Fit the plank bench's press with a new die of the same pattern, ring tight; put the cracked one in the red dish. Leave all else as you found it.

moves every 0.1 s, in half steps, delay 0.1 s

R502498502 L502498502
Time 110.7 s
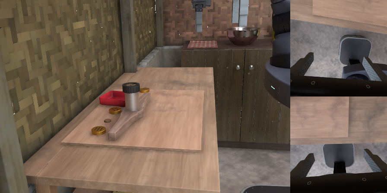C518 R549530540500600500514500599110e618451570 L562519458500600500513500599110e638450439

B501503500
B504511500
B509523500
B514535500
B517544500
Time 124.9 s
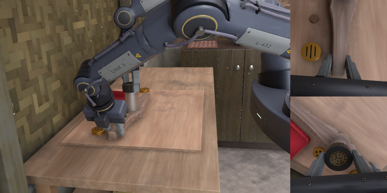C518 R484570487500600500550500414058e553475481 L473593450514586548596500472029e522504384

R504498502500500500490
R504498502500500502490
R504498502500500500490
R502500502500500500500
hold
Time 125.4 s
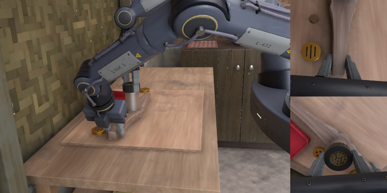C518 R484570487500600500550500413057e553475481 L473593450515586548596500471029e522504384

hold
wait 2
R502498502500466500500
R502498502500430500500
R502498502500406500500
R502498502500394500500
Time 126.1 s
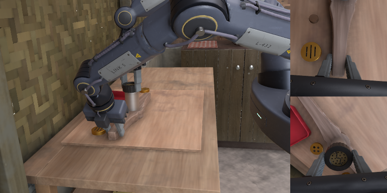C518 R484570487500600500575500434057e553474483 L473593450515586548596500471029e522504384

R502498502500390500500
R502498502500390500500
R502498502500386500500
R502498502498388500500
R502498502498386500500
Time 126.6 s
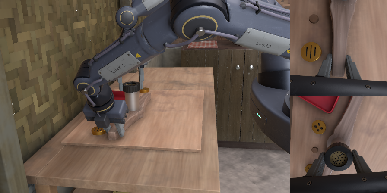C518 R484570487500600501596500528057e552473492 L473593450515586548596500471029e522504384

R502498502500388500500
R502498502500388500500
R502498500498388500500
R502498500500386500500
R502498500500388500500
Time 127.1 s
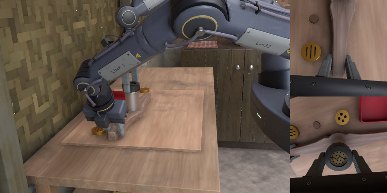C518 R484570487500600500528500596057e551473502 L473593450515586548596500471029e522504384

R502498500498388500500
R502498502500388500500
R502498500500388500500
R502498500500386500500
R502498500500388500500
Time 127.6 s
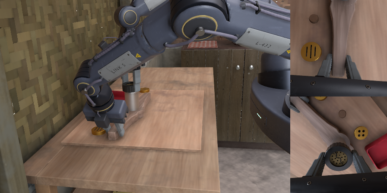C518 R484570487500600500432500574057e550475510 L473593450515586548596500471029e522504384

R502498500500390500500
R502498500500390500500
R502498500500388500500
R502498502500386500500
R502498502500390500500
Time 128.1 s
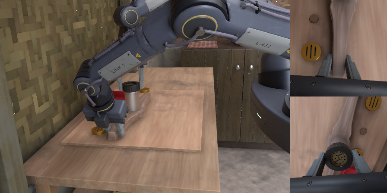C518 R484570487500600500402500482057e548478518 L473593450515586548596500471029e522504384

R502498502500388500500
R502498502500388500500
R502498502500400500500
R502498500500414500510
R502498500500446500500
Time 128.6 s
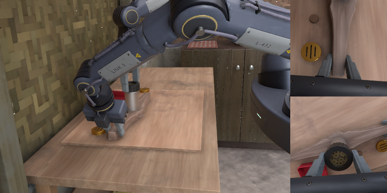C518 R484570487500600500458500409057e547482524 L473593450515586548596500472029e522504384

R502498500500474500500
hold
hold
hold
hold
R504498500500534500500
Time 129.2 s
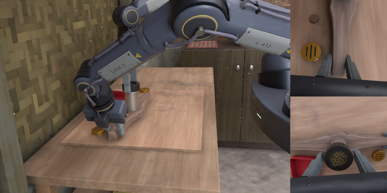C518 R484570487500600500475500403067e546483525 L473593450514586548596500472029e522504384

R504498500500570500500
R502498500500596500500
R502500502500606500500
R502498502500610500500
R502498500500612500500
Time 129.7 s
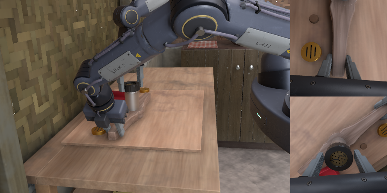C518 R484570487500600500417500444067e547480522 L473593450514586548596500471029e522504384

R502498500502612500500
R502498500500614500500
R502498500500612500500
R502498502500610500500
R502500500500612500500
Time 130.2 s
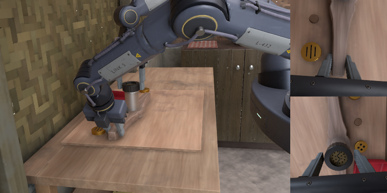C518 R484570487500600500409500540067e549476515 L473593450514586548596500472029e522504384

R502498500500612500500
R504498500500612500500
R502498500500614500500
R502500500500612500500
R502500500500612500500
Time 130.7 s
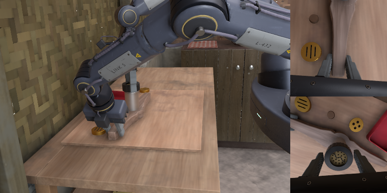C518 R484570487500600500486500599067e550473507 L473593450514586548596500472029e522504384

R502498502500612500500
R502498502500612500500
R502498500500614500500
R502498500500614500500
R502500500500612500500
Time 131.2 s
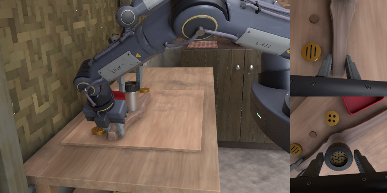C518 R484570487500600500577500564067e552472498 L473593450514586548596500472029e522504384

R502500502500612500500
R502498502500610500500
R504498500500612500500
R504498500500612500500
R502498500500610500500
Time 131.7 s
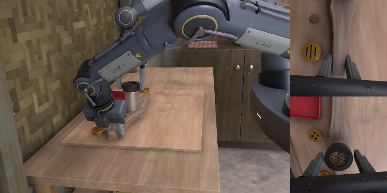C518 R484570487500600500595500468067e553473489 L473593450514586548596500471029e522504384

R502500502500598500500
R502500502500586500460
R502498502502554500460
R502498500502524500460
hold
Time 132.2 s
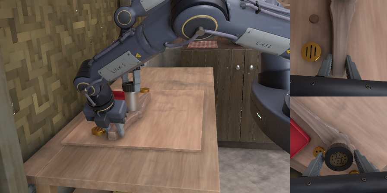C518 R484570487501600500551500414067e553475482 L473593450514586548596500471029e522504384

hold
R502498502498500500490
R502498502500500500490
R502498502500500500490
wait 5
R502498502500466500500
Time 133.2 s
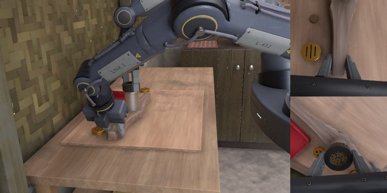C518 R484570487501600500550500413057e553475481 L473593450515586548596500471029e522504384

R502498502500430500500
R502498502498406500500
R502498502498394500500
R502498502500388500500
R502498502498386500500
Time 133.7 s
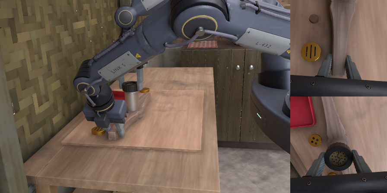C518 R484570487500600501595500467057e553473487 L473593450515586548596500471029e522504384

R502498502498388500500
R502498502500388500500
R502498502500390500500
R502498502500388500500
R502498502500388500500
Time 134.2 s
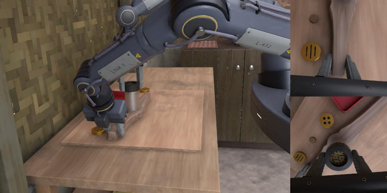C518 R484570487500600500578500563057e552472497 L473593450515586548596500472029e522504384

R502498500500386500500
R502498500500388500500
R502498500500386500500
R502498502500390500500
R502498502500388500500
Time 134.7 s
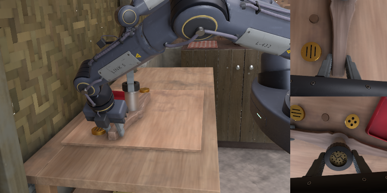C518 R484570487500600500488500599057e551473506 L473593450515586548596500472029e522504384

R502498500500386500500
R502498500500388500500
R502498500500388500500
R502498500500388500500
R502498500500386500500
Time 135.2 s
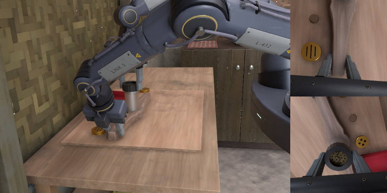C518 R484570487500600500409500542057e549476514 L473593450514586548596500472029e522504384

R502498500500386500500
R502498500500388500500
R502498500500386500500
R502498500500388500500
R502498502500388500500
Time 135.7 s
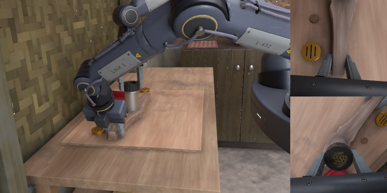C518 R484570487500600500416500445057e547479520 L473593450514586548596500472029e522504384

R504498502500398500500
R504498502500412500510
R502498500500446500500
R502498500500478500500
R502498500500494500500
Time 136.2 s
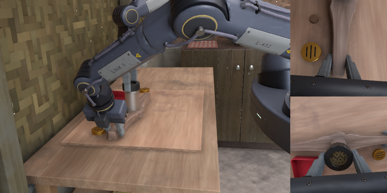C518 R484570487500600500473500404063e546483525 L473593450514586548596500472029e522504384

hold
hold
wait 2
R502498500500534500500
R502498500500570500500
R502498500500594502500
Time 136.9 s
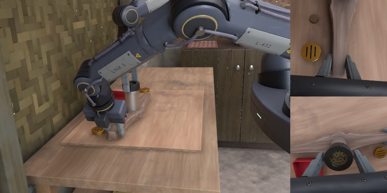C518 R484569487501600500460500408067e546483525 L473593450514586548596500471029e522504384

R502498500500606502500
R504498500500610500500
R502498500500612500500
R502498502500614500500
R502498502500612500500
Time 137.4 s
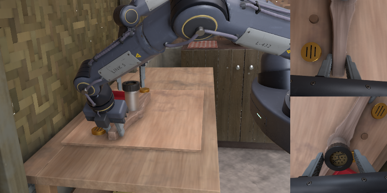C518 R484569487500600500402500480067e548478519 L473593450514586548596500471029e522504384

R502500500500612500500
R502500500500612500500
R502498500500612500500
R502498500500612500500
R502498500500612500500
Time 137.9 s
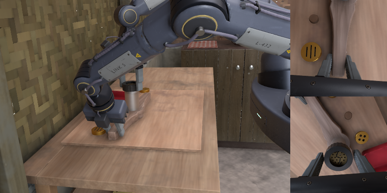C518 R484569487500600500432500573067e549475512 L473593450514586548596500471029e522504384

R502500500500614500500
R502500500500610500500
R502498502500612500500
R502498502500610500500
R504498500500610500500
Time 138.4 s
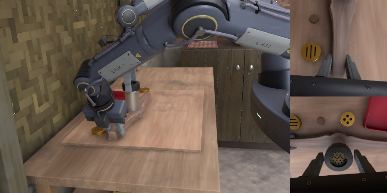C518 R484569487500600500527500596067e551473504 L473593450514586548596500471029e522504384

R504498500500612500500
R502498500500614500500
R502500502500612500500
R502500500500612500500
R502498500500610500500
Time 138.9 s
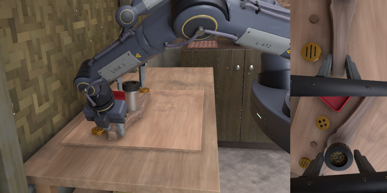C518 R484570487500600500596500529067e552472495 L473593450514586548596500471029e522504384

R502498500500612500500
R502498502500612500500
R502498502500612500500
R502500500502598500500
R502500500502584500460
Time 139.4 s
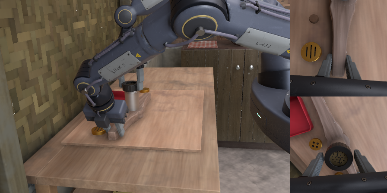C518 R484569487500600500575500434067e553473486 L473593450514586548596500471029e522504384

R502498500500554500460
R502498502500524502460
R502498502500506502460
R502498502500500500490
R502498502500500500490
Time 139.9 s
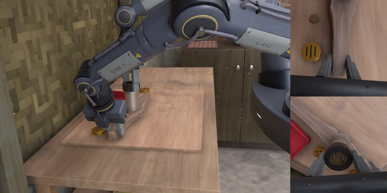C518 R484569487500600500550500413057e554474481 L473593450514586548596500471029e522504384

R502498502500500500490
hold
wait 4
R502498502500468500500
R502498502500436500500
R502498502500412502500
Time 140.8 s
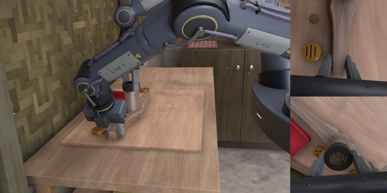C518 R484570487501600500557500418057e553474482 L473593450515586548596500471029e522504384

R502498502500404502500
R502498502500396500500
R502498502500396500500
R502498502500396500500
R502498502500398500500
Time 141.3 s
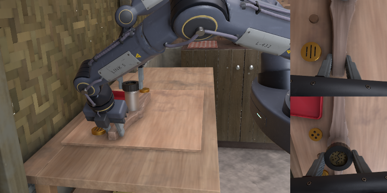C518 R484569486500600500600500490057e553473490 L473593450515586548596500471029e522504384

R502498502498396500500
R502498502500396500500
R502498502500394500500
R502498502498398500500
R502498502500406500500
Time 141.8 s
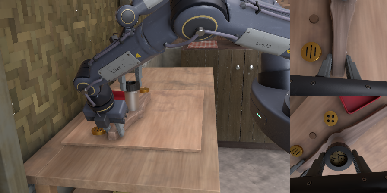C518 R484569487500600500567500574057e552472499 L473593450515586548596500472029e522504384

R502498500500416500500
R502496500500416500500
R502496500500408500500
R502496502500412500500
R502496500498426500500
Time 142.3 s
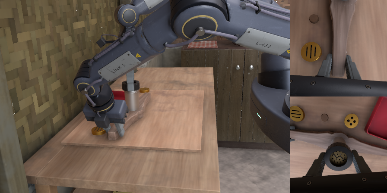C518 R484569487500600500490500600057e551473506 L473593450514586548596500472029e522504384

R502494500498442500500
R502492500500460500500
R502494500500480500500
R502496500500492500500
hold
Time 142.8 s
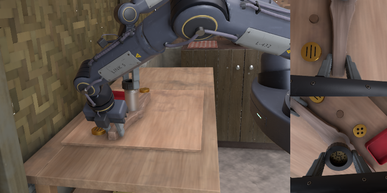C518 R484568487500600500447500585057e550474510 L473593450514586548596500472029e522504384

hold
R502492502
R502486502
R502476500
R508472499
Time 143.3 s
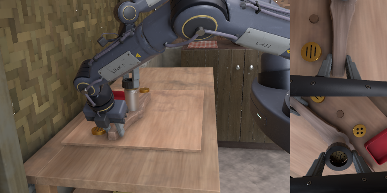C518 R484567487500600500447500585057e551473510 L473593450514586548596500472029e522504384

R528470504
R555474508
R579488511
R593510512
R585544510
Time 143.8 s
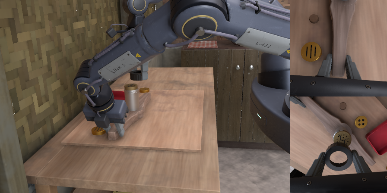C518 R493561488500600500447500585057e559466513 L473593450514586548596500471029e522504384

R565572508
R540588505
R524588504
R514578501
R508566501
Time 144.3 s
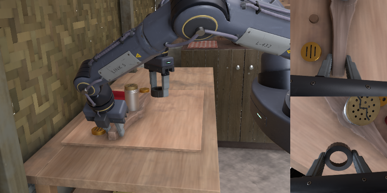C518 R508579490500600500447501585057e559466514 L473593450514586548596500471029e522504384

R504552500
R502544500
R502530500
R502520502
hold
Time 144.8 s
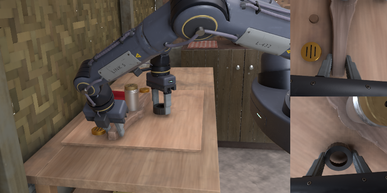C518 R509593490500600500447501585057e552472512 L473593450515586548596500471029e522504384

hold
hold
R502498500500500500513
hold
hold
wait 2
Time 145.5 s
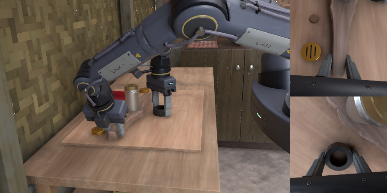C518 R509594490500600500447500585064e551473511 L473593450514586548596500471029e522504384

hold
R502496500
R502476500
R502452500
R498432500
R494422500500500500492
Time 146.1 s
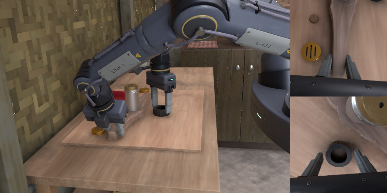C518 R509589490500600500447500585070e554470512 L473593450515586548596500471029e522504384

R478414498
R460410495
R437424492
R421438489
R419460490
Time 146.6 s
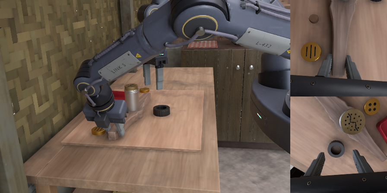C518 R500568489500600500447500585062e560465514 L473593450514586548596500472029e522504384

R427478491
R445506494
R470528498
R488534501
R498524500500500502460
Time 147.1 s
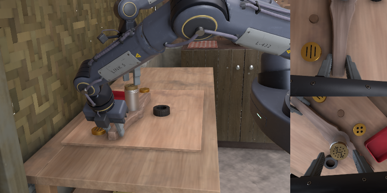C518 R484565486501600500447501585062e551473510 L473593450515586548596500471029e522504384

R504516500500500502460
R504506500500500502460
R502500502
R502498502500500500460
R502500502500500500490
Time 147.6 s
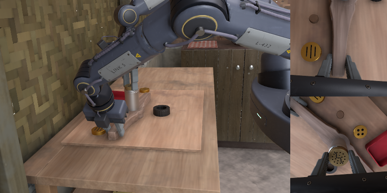C518 R483569486500600500447500585043e550474510 L473593450515586548596500471029e522504384

R502498500500500500490
R502498500500500500490
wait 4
R502492502
R502486502
R502478500
R500472504
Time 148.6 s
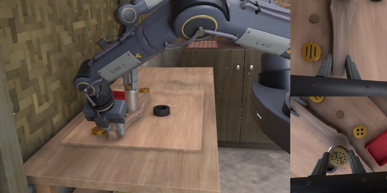C518 R483568487500600500447500585043e550474510 L473593450515586548596500471029e522504384

R494466522
R485468547
R473488574
R466514591
R463532597
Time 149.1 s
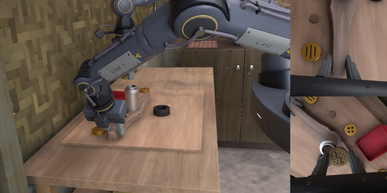C518 R480562495500600500447500585043e551474514 L473593450514586548596500471029e522504384

R463538597
R468542588
R471546578
R478548562
R483550547
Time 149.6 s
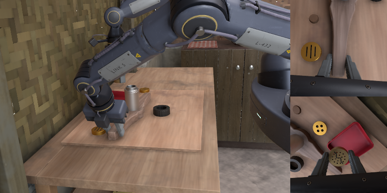C518 R470572519500600500447501585043e544485523 L473593450515586548596500471029e522504384

R490546529
R497538512
R502522502
hold
hold
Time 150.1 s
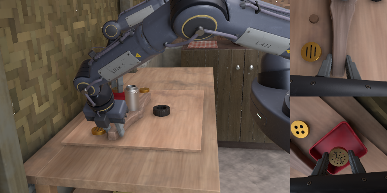C518 R468583525500600500447500585043e540493526 L473593450515586548596500471029e522504384

hold
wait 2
R502516500
R504534500
R504542500
R502534500
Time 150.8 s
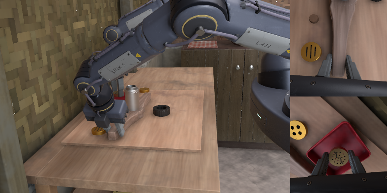C518 R468588525500600500447500585043e540495526 L473593450514586548596500471029e522504384

R502526500
R502516500
R502508500
hold
hold
